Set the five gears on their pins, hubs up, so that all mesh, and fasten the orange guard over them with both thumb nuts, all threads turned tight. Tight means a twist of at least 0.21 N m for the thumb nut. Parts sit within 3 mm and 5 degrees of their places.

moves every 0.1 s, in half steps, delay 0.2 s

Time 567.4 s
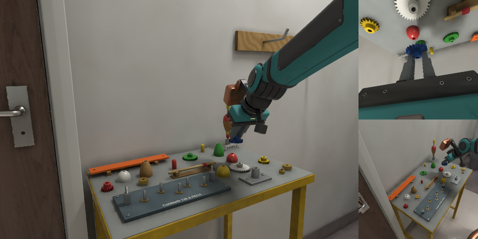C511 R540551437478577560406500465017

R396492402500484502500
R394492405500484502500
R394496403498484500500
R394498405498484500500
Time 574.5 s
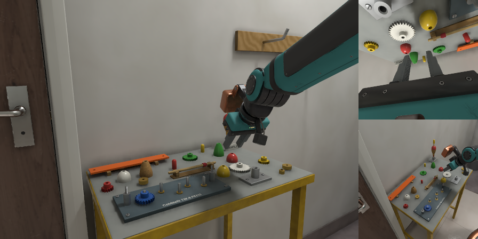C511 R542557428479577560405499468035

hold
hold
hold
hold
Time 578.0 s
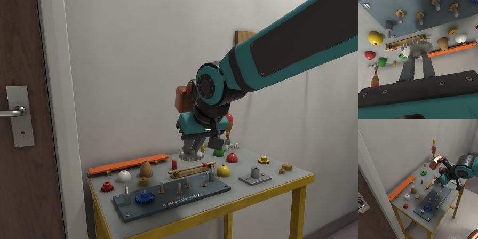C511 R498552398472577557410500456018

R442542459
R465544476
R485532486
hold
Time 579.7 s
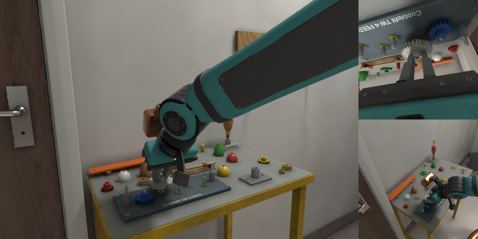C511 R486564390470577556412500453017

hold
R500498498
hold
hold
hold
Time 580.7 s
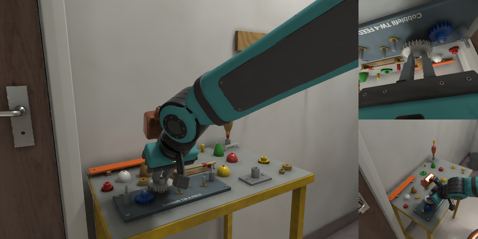C511 R486566390471577556411500454017

R502514500500500500510
R502508500500500500508
hold
R500500498
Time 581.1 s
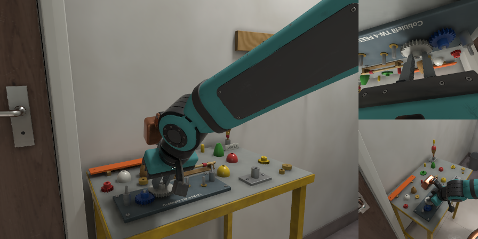C511 R486569390471577557411500455026

R500496498
R500478498
R496456499500496500503
R474432504500488500500
R447424509500482500505
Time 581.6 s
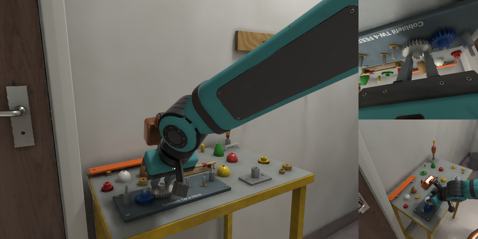C511 R486568390471577557411500455025

R412438519500474500500
R388460523500470500503
R377482527500470500500
R377494527500470502500
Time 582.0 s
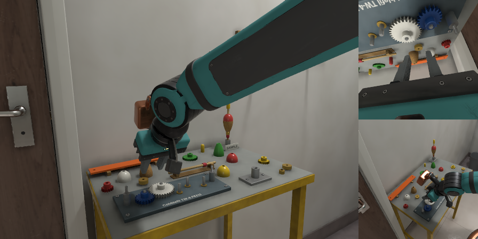C511 R476557392465577553416500445036

R388502523500474502500
R404510521502480502500
R431520514502488502500
R459528507500494502500
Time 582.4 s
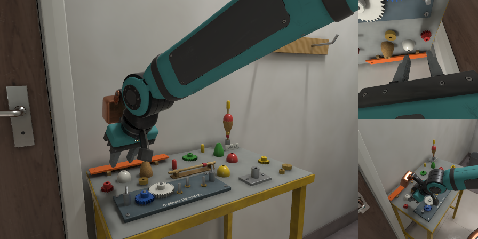C511 R456556397457578546427500432036

R480520503
R494510499
hold
hold
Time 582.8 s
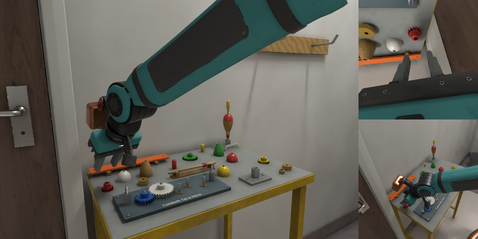C511 R449560399455577545429500429036

hold
R502516498
R502534500
R502548500
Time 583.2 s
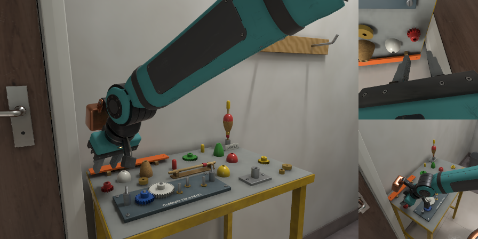C511 R448561399455577545429500429036

R502550500
R502542498
R502530498
hold
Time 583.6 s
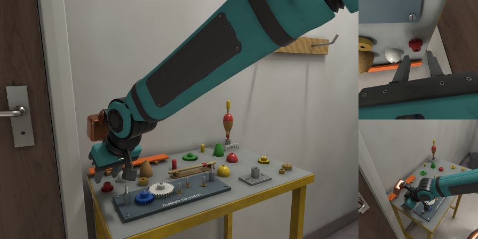C511 R448569399455577545429500429036

hold
hold
R502498498500500500464
hold
hold
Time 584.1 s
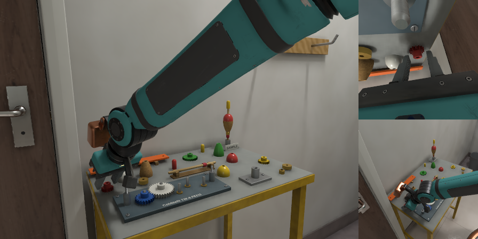C511 R449572399455577545429500429036

hold
hold
hold
R502472498
R504446497500502500500
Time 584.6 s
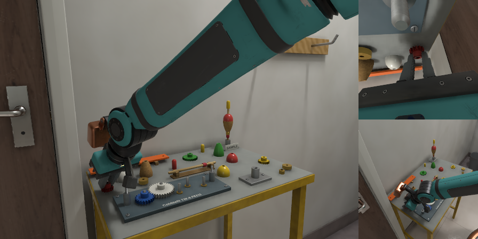C511 R449572399455577545429500429017

R519414495502506500500
R543400490502512500500
R580412482500516500500
R609438475500520500500
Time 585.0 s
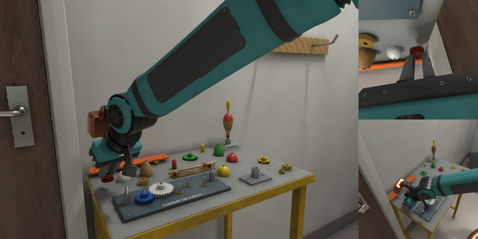C511 R452559398457577547426500432017

R631468471500520500500
R639486470500522500500
R641496469500520500500
R639502470500520500500
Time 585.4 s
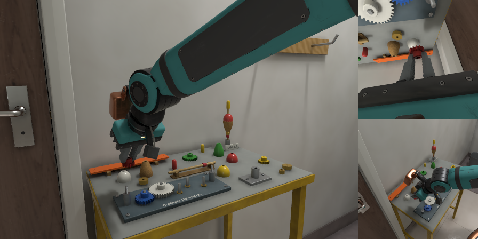C511 R471553394461577551420499440017

R625514472500516498500
R605524476500514498500
R572536483
R541540491
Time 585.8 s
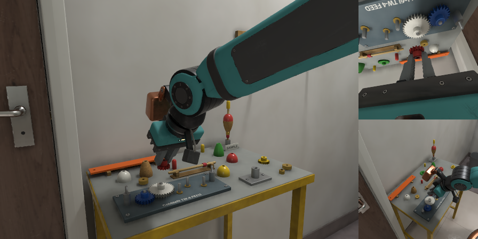C511 R492555390466577554414499448017

R517532495
hold
hold
hold
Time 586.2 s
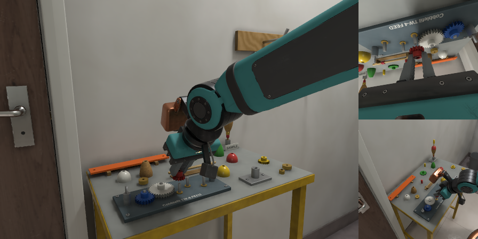C511 R497561389468577555413500450017

hold
R500506498502504500500
R500512498502508500500
R500514498
R500510498
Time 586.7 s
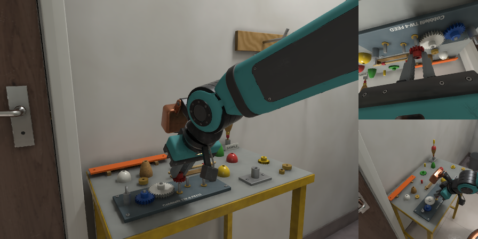C511 R497562389469577556413500452017

R500506498
R501504496
hold
R504500497
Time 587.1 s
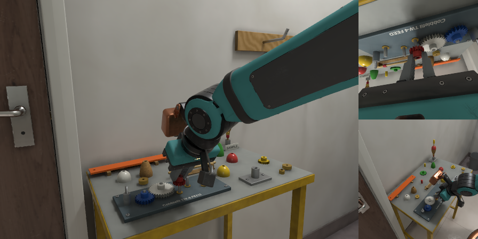C511 R497564389470577556412500453017

R502502498
hold
R500502498
hold
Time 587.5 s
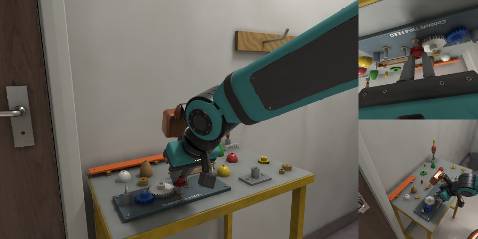C511 R497564389470577557412500453017

hold
hold
R502506498
R502512498
R502518498
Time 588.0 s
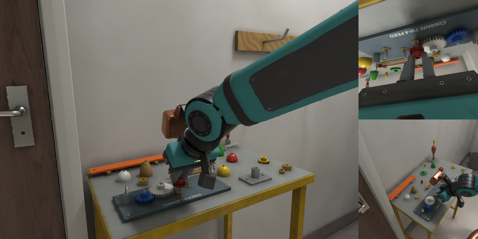C511 R497564389470577556412500453017

R500520498
R500518498
R500514498500500500510
R502508498500500500508
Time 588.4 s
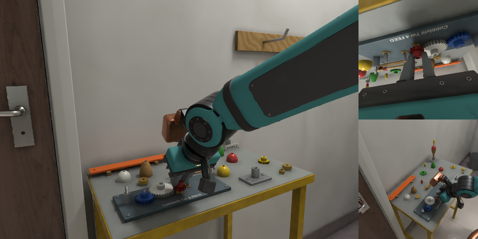C511 R497568389470577557412500453017

hold
hold
R500494498
R500476498
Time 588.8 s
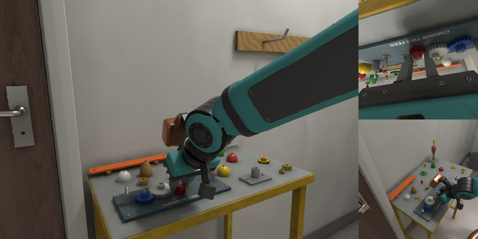C511 R497569389470577556412500453025

R501454504
R504432524500502500500
R507422550500502500504
R512432579500504500500
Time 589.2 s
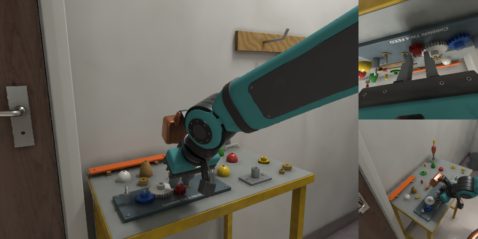C511 R497565389470577556412500453025

R516450605500504500507
R517470619
R518484627502504502503
R518492627502504502500
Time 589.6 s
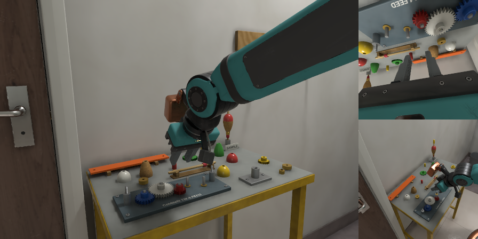C511 R499555403471577557411500455032

R520494628502504500500
R520498628502504500500
R520502626502504500500
R520506624502504500500
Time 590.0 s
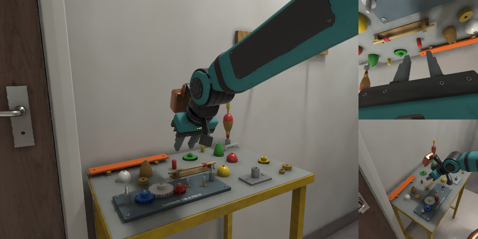C511 R502554424472577557410500456035

R519508621502504500500
R517512607
R514518591
R511524563
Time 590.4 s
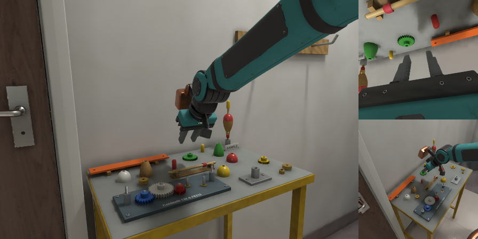C511 R505555446473577558409500458035

R507528539
R505522517
hold
hold
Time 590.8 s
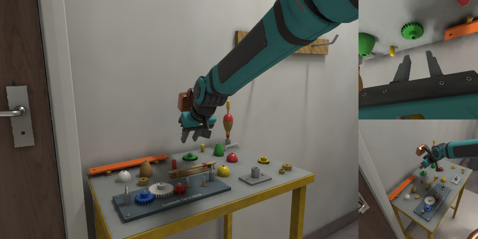C511 R506560456473577558409500458035

R502498498500502500500
hold
hold
hold
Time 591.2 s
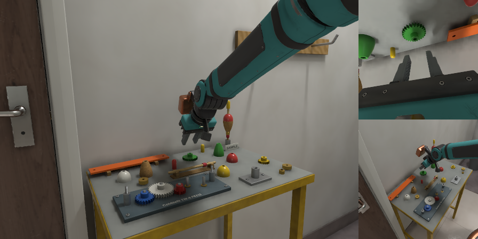C511 R506561457474577559409500459035

hold
R502516498
R502534498
R502548498
R502548498
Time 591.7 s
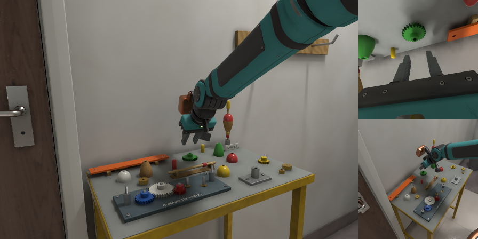C511 R506563457474577559409500459035

R502540498
R502528498
R502516498
R502506498
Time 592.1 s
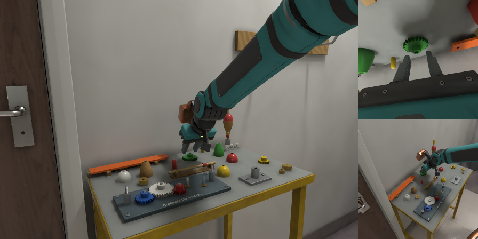C511 R506570457474577559409500459035

hold
R502498498500500500465
hold
hold
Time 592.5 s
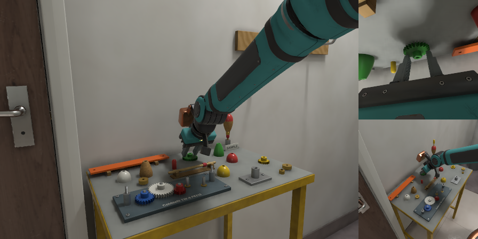C511 R506572457474577559409500459035

hold
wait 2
R502472500
R501446496
R499412482
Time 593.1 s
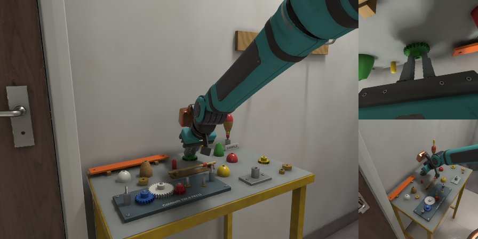C511 R506571457474577558409500459017

R497396460
R497406425
R496430393
R492460371500498502500
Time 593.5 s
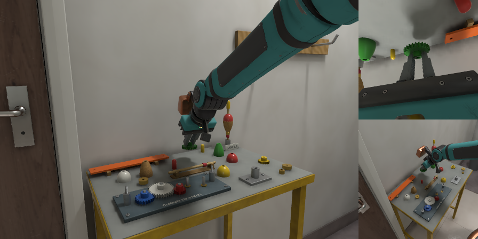C511 R506557451474577559409500459017

R492478361
R491492357
R491498357
R491504357
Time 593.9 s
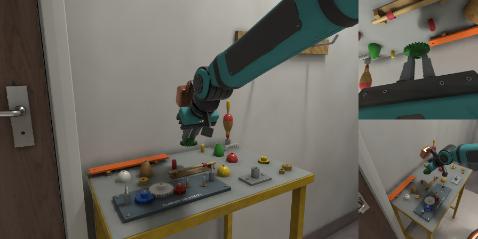C511 R505551429473576559409500459017

R492510361
R493520375
R494532395
R496540430
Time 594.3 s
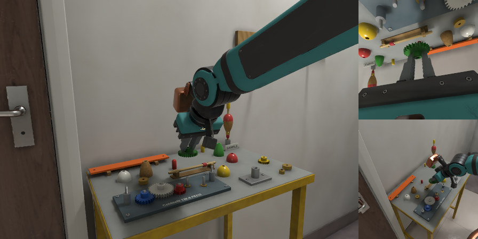C511 R503554404473576559409500459017

R499542460
R499532482
hold
hold
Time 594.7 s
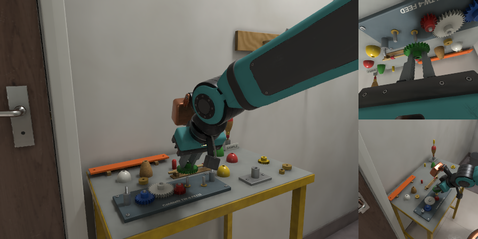C511 R503560397473576558409500459017

hold
hold
R500506500500504498500
R500512500502508498500
R500514500502508498500
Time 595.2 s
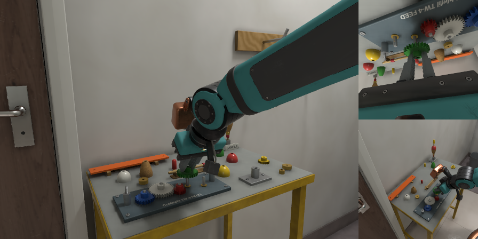C511 R503561397473577558409500459017

R500510500
R500506498500502500500
R499504496
R501502496
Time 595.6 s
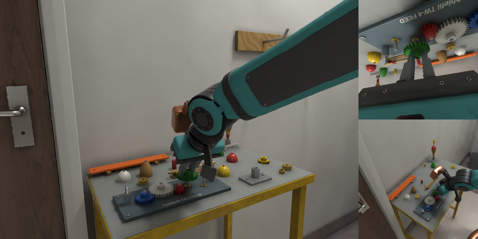C511 R503563397476577560407501462017

R502502498
hold
R500502500
hold
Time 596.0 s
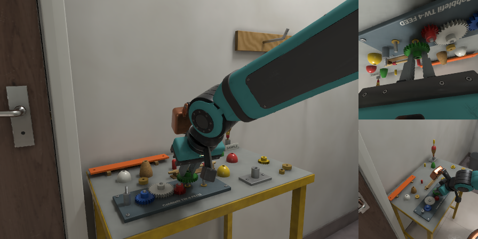C511 R503564397476577560407500462017

hold
hold
R500504498
R500512498
R502518498
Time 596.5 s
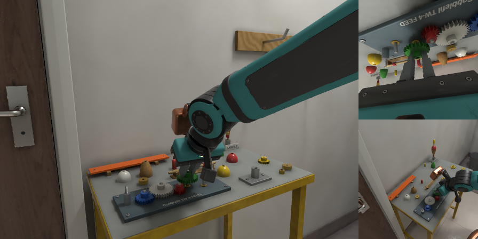C511 R503565397476577560407500462017

R502520498
R502518498
R500514498500502500510
R500508498500502500508
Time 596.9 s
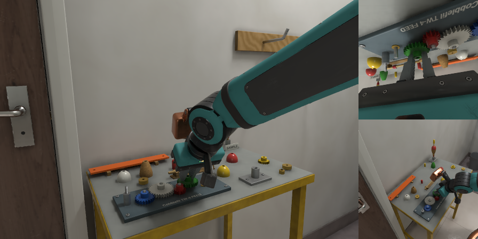C511 R503568397476577560407500462017

hold
hold
R502496498
R502478498
